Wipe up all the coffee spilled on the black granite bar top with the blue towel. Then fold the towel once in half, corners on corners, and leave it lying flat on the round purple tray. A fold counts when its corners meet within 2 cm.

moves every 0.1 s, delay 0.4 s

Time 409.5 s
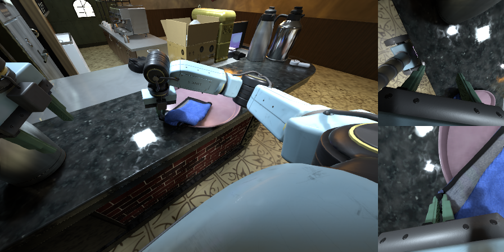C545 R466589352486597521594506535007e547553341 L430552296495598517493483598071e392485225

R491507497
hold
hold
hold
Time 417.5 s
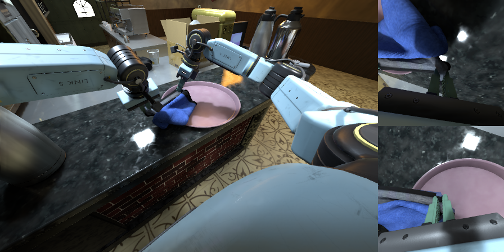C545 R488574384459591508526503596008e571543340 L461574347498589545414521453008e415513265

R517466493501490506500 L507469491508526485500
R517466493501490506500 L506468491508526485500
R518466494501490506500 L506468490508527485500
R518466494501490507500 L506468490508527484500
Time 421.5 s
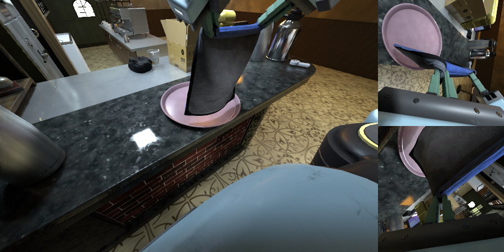C545 R552514370455568558411464474008e620523299 L515514341531568567563432539008e437489262

hold
hold
hold
hold
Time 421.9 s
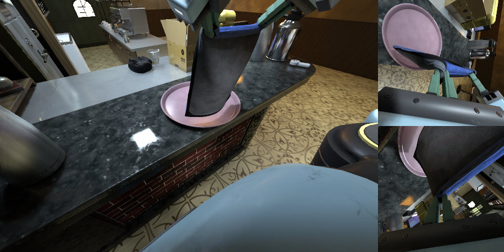C545 R552514370455568558411464474008e620523299 L515514341531568567563432539008e437489262

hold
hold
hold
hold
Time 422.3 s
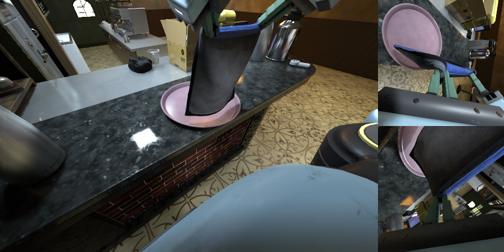C545 R552514370455568558411464474008e620523299 L515514341531568567563432539008e437489262

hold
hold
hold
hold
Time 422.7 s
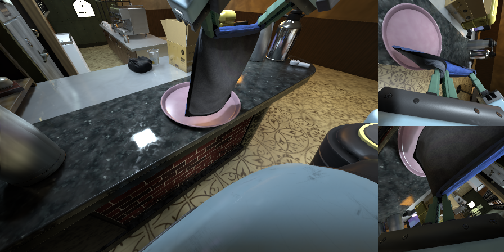C545 R552514370455568558411464474008e620523299 L515514341531568567563432539008e437489262

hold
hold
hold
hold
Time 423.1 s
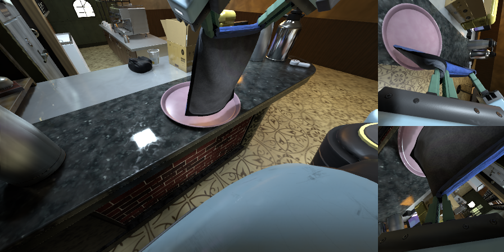C545 R552514370455568558411464474008e620523299 L515514341531568567563432539008e437489262

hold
R504505504 L497505501
R504512508 L498512505
R503521513 L499521512
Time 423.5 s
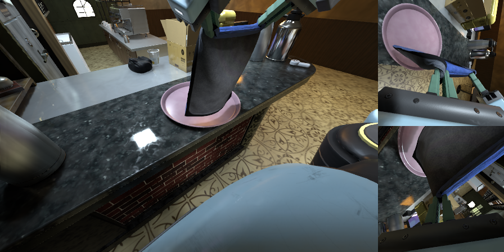C545 R552514370455568558411464474008e620523299 L515514341531568567563432539008e437489262

R502528517 L499528517
R498530520501500499500 L495531520500499502500
R493528523 L489529522501499503500
R487523526500500500500 L483524525501499503500
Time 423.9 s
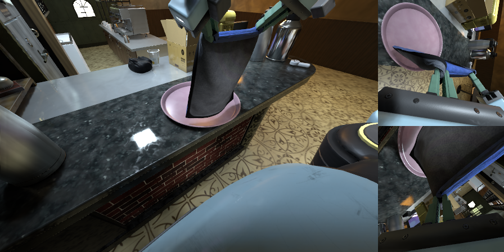C545 R552519373456568558410464474008e621523297 L515519344531568567563432539007e438492264

R482519529500500500500 L478520527501499503500
R480514531500499500500 L475515529500499503500
R479510532500499501500 L474511530500499503500
R479510532500500501500 L474511530502499503500
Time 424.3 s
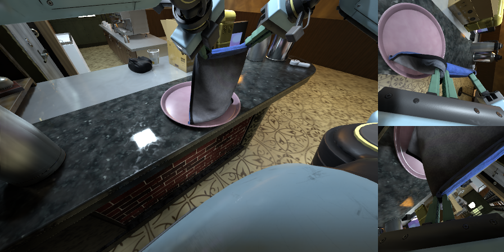C545 R549531382455568557411463473008e620524300 L512531354529568568563433539007e439500268

R480512531500500501500 L475513529503498503500
R482517529 L477518526504498502500
R484523526500500500500 L479523524506499501500
R487527523500500500500 L481528521507499501500
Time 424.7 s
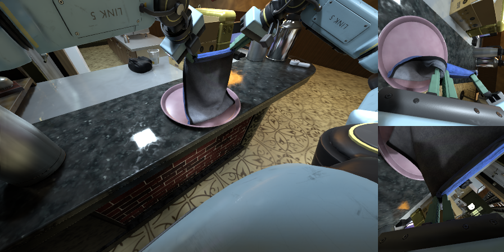C545 R539537395452569555412461473008e611529313 L503536367527567569565434539007e441507271

R489530520e491506509 L483531518507499501500
R493533514501500500500 L487533512
R497533509 L491534507502499501500
R500527506 L494528504
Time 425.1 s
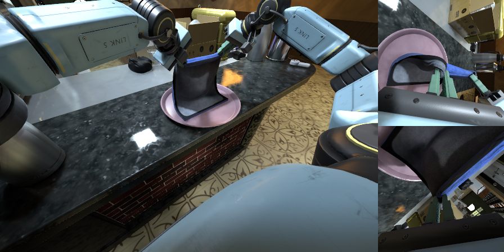C545 R531546406451569553413459473008e603534322 L495546378526562574564431534007e441516273

R501518504 L495518502
R502509502 L496509501
hold
hold
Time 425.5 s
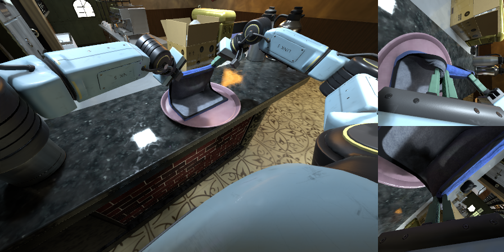C545 R528560410450569553413459472008e602537323 L492560382525558577564430532007e441524275

hold
hold
hold
hold
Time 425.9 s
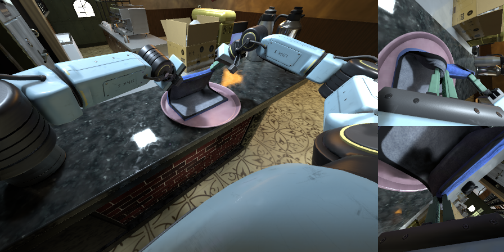C545 R528563410450569553413459472008e602537323 L492562382525558577564430532007e441526275

hold
R504501500499500500500 L498501498
R505503498496499501500 L499503497499500501500
R507507495491498501500 L500507495498501501500
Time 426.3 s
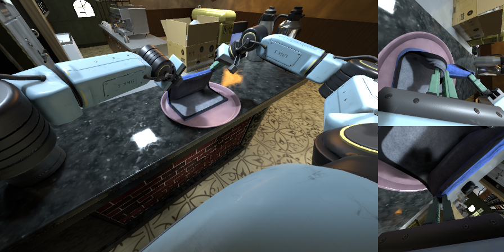C545 R528563410450569553413459472008e602537323 L492562382525558577564430532007e441526275

R509511493488497502500 L503511493497501500500
R509513491486496503500 L504514491497502500500
R510514489484496503500 L504515490497502500500
R510515488484496503500 L504516490497502500500
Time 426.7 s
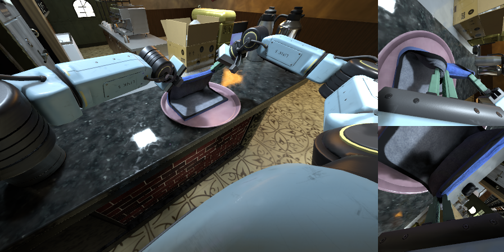C545 R529565408449572547414456474008e602537323 L493564381526560576564431532007e440526275

R510515488486496502500 L506517489496501501500
R511517487489497500500 L507518487496501502500
R512520486492499499500 L509520485496501502500
R512521486495500497500 L508522485495500502500
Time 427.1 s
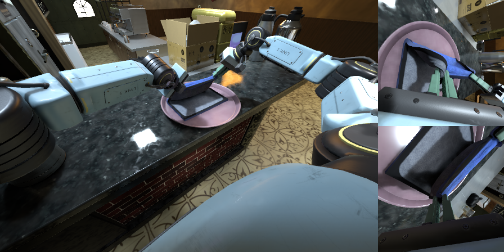C545 R532571404443578527418447480008e601538324 L495571377529563573565431534007e439528275

R511521486498500496500 L508523486495500502500
R510520489499500495500 L507521489496500502500
R507518492499501495500 L505519491496500502500
R505517496498501496500 L502517494496500502500
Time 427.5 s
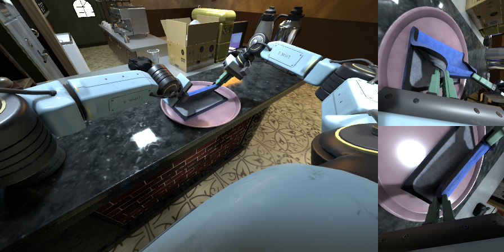C545 R536580398444581515417446484008e602539323 L499579371528567568566435537007e439530275

R504514498498501496500 L500515497497500502500
R503510499 L499511498498500502500e503509501
R503506499500501497500 L499508498498500502500e502508500
R502503500 Le501504500
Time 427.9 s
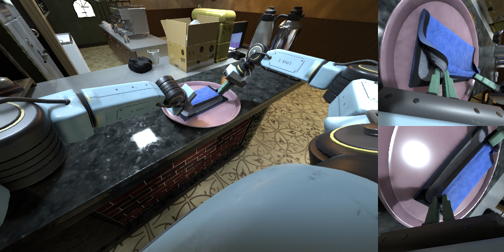C545 R539588394449585514414451484008e604539321 L502588367527571564567438540007e441533275

hold
hold
hold
R503500499 L499501497
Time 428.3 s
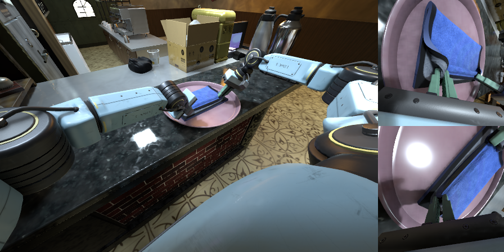C545 R539592393451586513413453485008e604539321 L502591367527573563568439541007e442537275

R504501497 L501502495499499501500
R505502497 L502502495
R505501497500500500510 L502502495499500501505
L501501496
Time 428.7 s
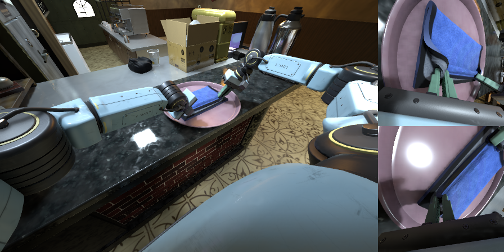C545 R539592393451586513413453485008e604539321 L502591367527573563568440541007e441537275

R501499500500500499507 L500500498499500501515
R500498500 L500499499
R500497500500500500511 L499499499500500501512
R501495500 L499496499500500500500
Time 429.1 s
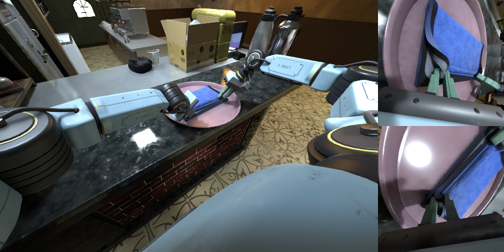C545 R541592392451586513413453485018e605538320 L503592365526573563568440542013e441536275

R502491500 L499494498499500500503
R504485499 L499486496
R506481499500500500504 L499481494
R506482499 L499482494
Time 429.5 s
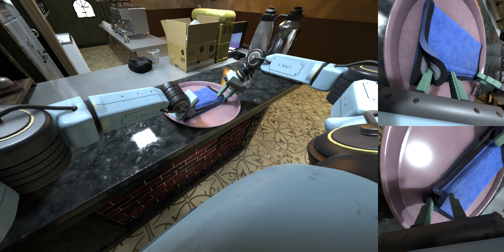C545 R541591392452587513413453485036e605538320 L503591364526574563569440542036e441535275

R504488499 L500486496
R502494499
L500498500
hold
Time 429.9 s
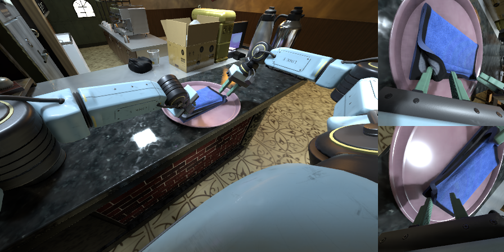C545 R543584392452587513413454485040e607536319 L503584362526574562569441542039e438530275

hold
hold
R500501500500500500489 L497497498
R501501500500500500471 L493494495
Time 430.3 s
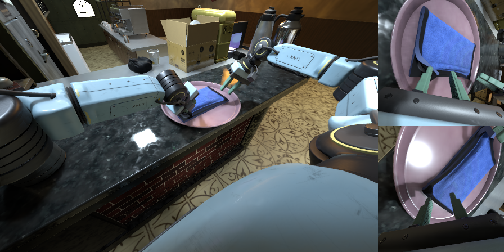C545 R544582391452587513413454485040e607536318 L503582362526574562569441542039e437529275

R502501499 L489492493
R503502499500500500478 L488491492
R502502499 L490491493
R502501499 L492493495
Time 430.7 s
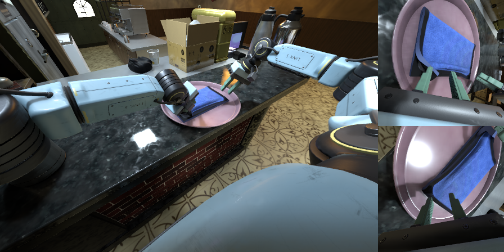C545 R544583391452587513413453485021e607536318 L501581361526574562569441542039e435528274

R501501499 L496497497
hold
L500500500
hold
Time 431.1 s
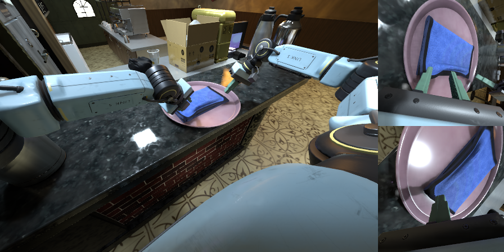C545 R545583391452587513413453485000e608535318 L498578358526574562569441542039e430525273

R499500499 L499499499500500500504
R492500495 L495495496
R483499490 L491490491500500500505
R473498484 L486484485
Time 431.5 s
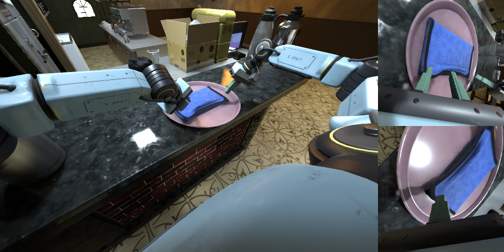C545 R545583391452587513413453485000e608535318 L497577357526574562569441542039e429525272

R466499480 L482479479500500500505
R468501481 L479478472
R474502484 L478481465500500500507
R481504488 L478484457
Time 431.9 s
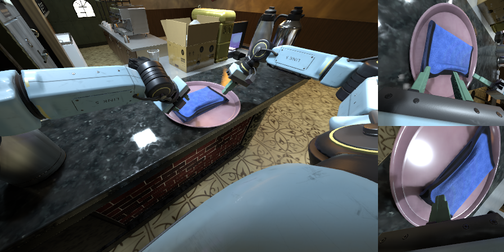C545 R538583386452587513413453485000e608535318 L493573354526574562569441542048e423521270

R485506491 L478485451500500499506
R487508492 L478486449
R489508493 L478487449499500500504
R491508493 L481489457
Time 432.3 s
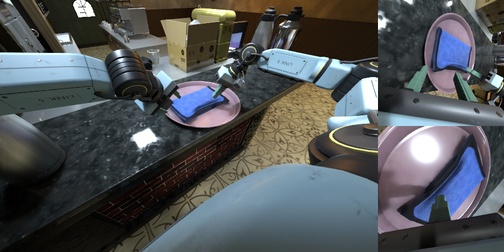C545 R526584379452587513413453485000e606537319 L483565339525574562569441542060e409514261

R493509494 L486492467
R497511496 L492496481
R500513498
R502514499 L500500500
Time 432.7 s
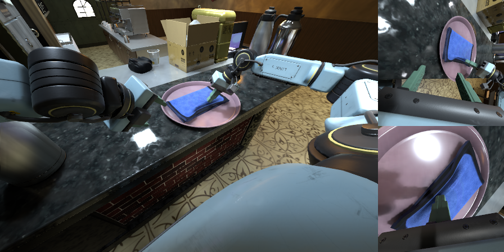C545 R521587376451586513413453485000e605538320 L474559318526574563568440542070e394509248

R501512499
R501508499
R501505499
R501503500500501499500
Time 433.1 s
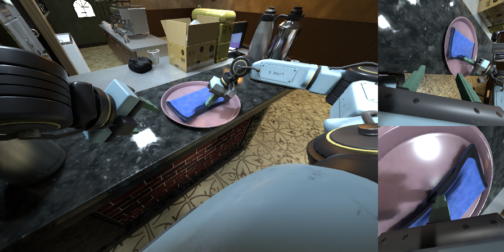C545 R521593375451586513413453485000e605539320 L472558313526574562568441542070e391508244

R501501500
R501495500
R502488500
R503481499
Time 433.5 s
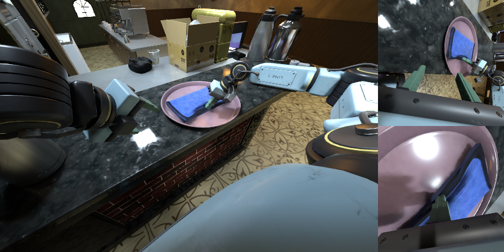C545 R521595374451586513413453485000e606539320 L472558313526574562569441542070e391508244

R503477499
R502479499
R501483500
R501490500
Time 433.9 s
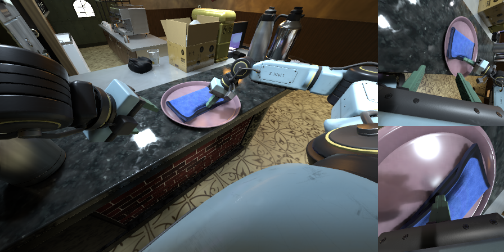C545 R522590374452587513412454486000e606538319 L472558313526574562569441542070e391508244

hold
hold
hold
R496501498498504499510
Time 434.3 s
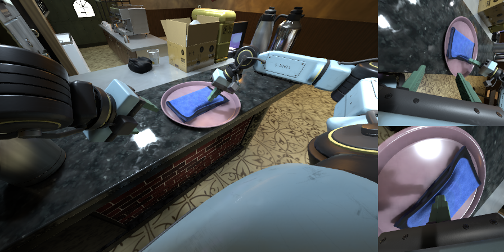C545 R522583374452587513412454486000e607536319 L472558313526574562569441542070e391508244

R492501495496511497522
R485501491494519495500
R480501488492525493520e482508516
R478502486490529492500
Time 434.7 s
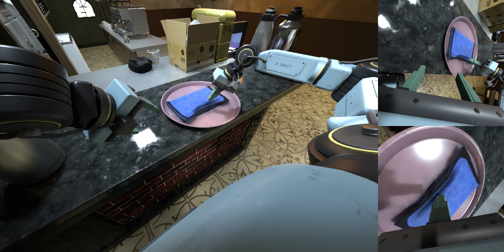C545 R522583374452587513412454487000e607536319 L472558313526574562569441542070e391508244

R477501486490530492518
R477502485490530491500
R477502486490530491518
R478502486490530492500
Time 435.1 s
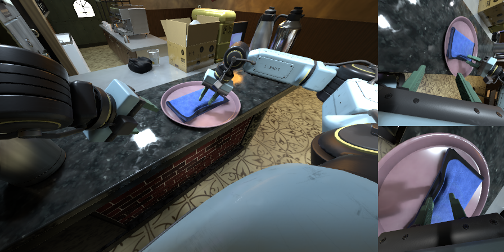C545 R514583369467593517410464524037e599540326 L472558313526574562569441542070e391508244

R479504486491528493507
R482508488493521494500
R486514490495513496500
R491518494498506499500
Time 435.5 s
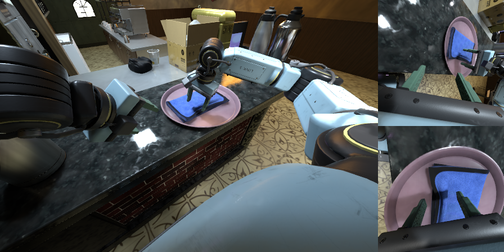C545 R504584363486598513427481566069e582545335 L472558313526574562569441542070e391508244

R495519497
R498517499500500500500
R499515499
R500511500
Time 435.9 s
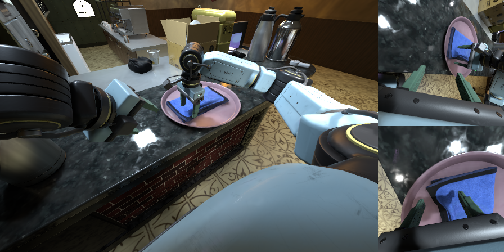C545 R498588358495600507442491581075e573548338 L472558313526574562569441542070e391508244

R500507500
R500504500
hold
hold
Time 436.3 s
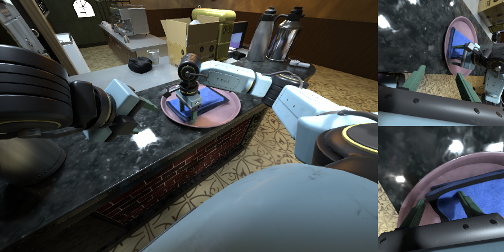C545 R497595358495600507443491582075e573551338 L472558313526574562569441542070e391508244

R500502501499500500494
R499502502499500500487
R498502503 L500500500
R498501503499500499490
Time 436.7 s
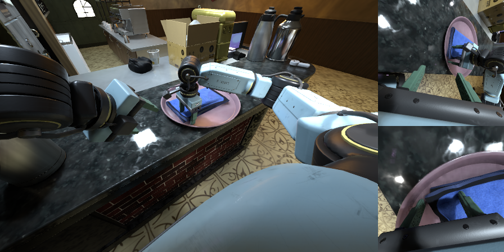C545 R497596358495600508443490582075e573552338 L472558313526574562569441542070e391508244

R498501503500500499490
R498502503499500500495
R498502503499500500500
R498502503
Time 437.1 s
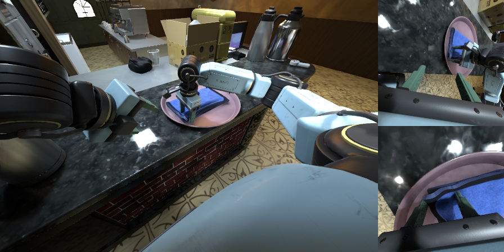C545 R496596359494600508443490582052e572552338 L472558313526574562569441542070e391508244

hold
hold
hold
R500497500500500500504
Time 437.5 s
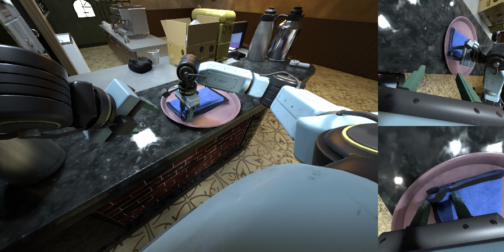C545 R495596361494600508443491582047e571552338 L472557313526574562569441542070e391508245

R501492501500500500509
R505483503
R508476505499500500504
R509476506
